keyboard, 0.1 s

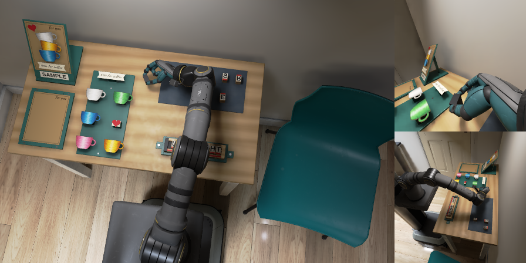R -159 1199 491, -77 56 -30, -37 0 93, 10, tips 12 23 104, 14 55 105, 5 36 55. Base. Camera 2068, 1 97 25, 100 -1 0

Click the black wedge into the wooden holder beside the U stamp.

> d1 r2 s4 e4 x10 middle 0 1 -1
